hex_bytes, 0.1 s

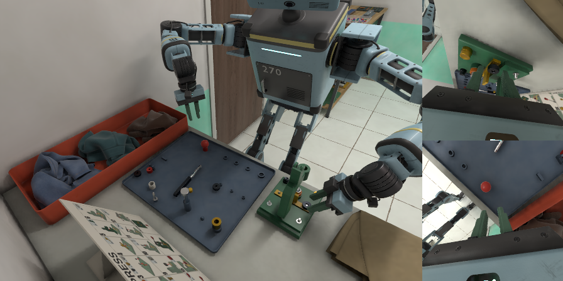R -97 541 813, 10 99 -8, -94 6 -33, 23. L 293 640 441, -51 82 26, -44 1 -90, 40. Base. Camera 701, -3 64 77, 100 5 0

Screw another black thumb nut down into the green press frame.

800800800800800800CA07D47547BF7ED8017E7A3D800800800
